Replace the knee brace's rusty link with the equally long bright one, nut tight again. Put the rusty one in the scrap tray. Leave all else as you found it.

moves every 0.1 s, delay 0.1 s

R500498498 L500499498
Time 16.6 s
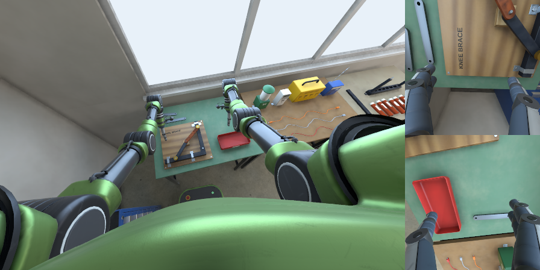C565 R546711389500600500482500598126t500425646i512574647m488574647e549625324 L435717363500600500518500402126t500575645i512426647m488426647e440630299

B503499494
B509495480
B518490463
B525487449
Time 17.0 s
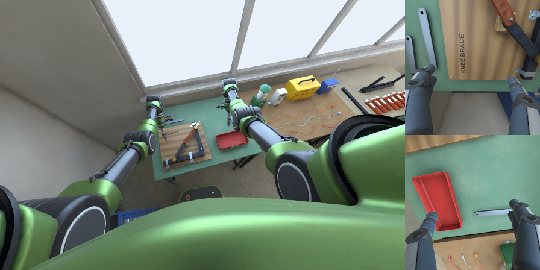C564 R547710390501600500482500598126t500425646i512574647m488574647e551624328 L436717365500600500518500402126t500575645i512426647m488426647e442630303

B529485441
B528484441
B525486448
B518490462
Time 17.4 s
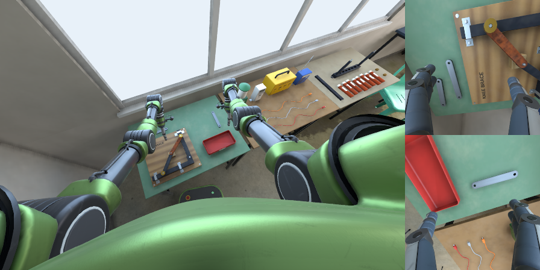C565 R546711388500600499482501598126t500425646i512574647m488574647e549624322 L435718362500600499518499402126t500575645i512426647m488426647e439630297

B509495479
hold
R496495492
hold
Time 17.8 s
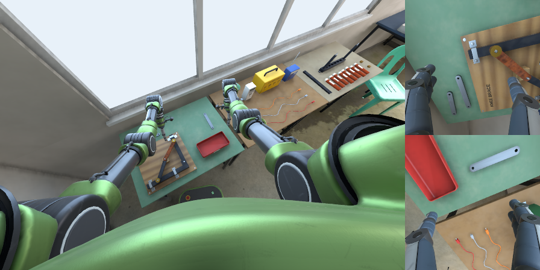C565 R545710388500600500482500598126t500425646i512574647m488574647e549626324 L435717363500600500518500402126t500575645i512426647m488426647e439631299

hold
hold
hold
hold
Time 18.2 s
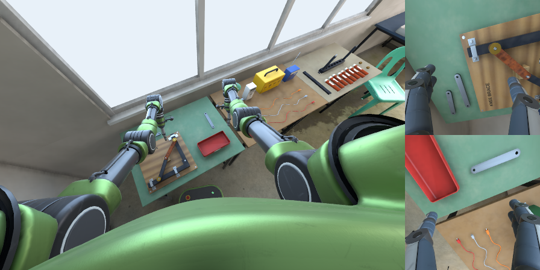C565 R546711389500600500482500598126t500425646i512574647m488574647e549624324 L435717363500600500518500402126t500575645i512426647m488426647e440630300

hold
hold
hold
hold
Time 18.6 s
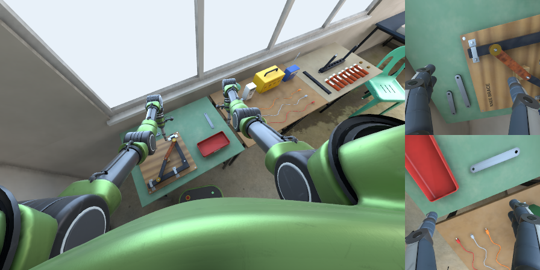C565 R546710389500600500482500598126t500425646i512574647m488574647e549625325 L435717363500600500518500402126t500575645i512426647m488426647e440630300

hold
R498503510507500501500t500505500i500495500m500495500 L500502510506501501500t500495500i500505500m500505500
R496506520514501502500t500512500i500488500m500488500 L500505517511503501500t500488500i500512500m500512500
R493508523519503502500 L503506514511509501500t500488500i500512500m500512500
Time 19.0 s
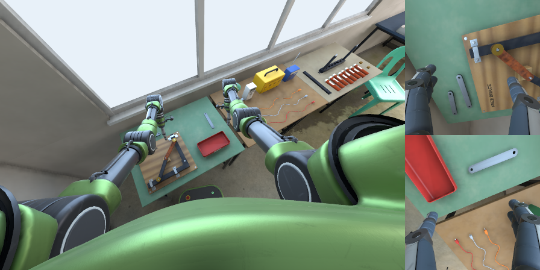C565 R545712392499600506482493598121t500430646i512568647m488568647e549626323 L435718366499600505517505402122t500570646i512431647m488431647e440630299

R490507518519506502500t500511499i500490499m500490499 L507505504507515501500t500489500i500511500m500511500
R485505502515511503500t500511499i500489499m500489499 L509503496504519502500t500489500i500511500m500511500
R482504485509517504500t500511500i500489500m500489500 L509502492502521502500t500489500i500511500m500511500
R481504473504521506500t500512500i500488500m500488500 L508502492501522502500t500489500i500511500m500511500
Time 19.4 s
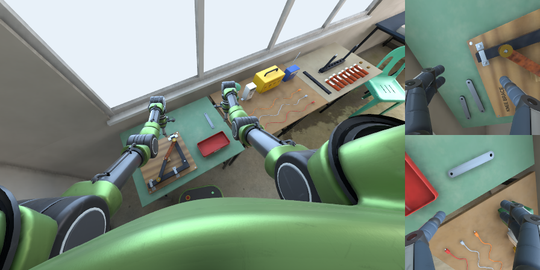C565 R541714395498597525495475597092t500445645i512554646m488554646e549635314 L438720368500599512496512401093t500556646i512446647m488446647e443634296

R482503469502522506500t500513500i500487500m500487500 L508502492500523502500t500489500i500511500m500511500
R484503469500522506500t500512500i500488500m500488500 L507502493500522502500t500489500i500511500m500511500
R484503469499523506500t500512500i500488500m500488500 L507501493500522502500t500489500i500511500m500511500
R485502470498523507500t500503500i500498500m500498500 L506501492500522501500t500489500i500512500m500512500
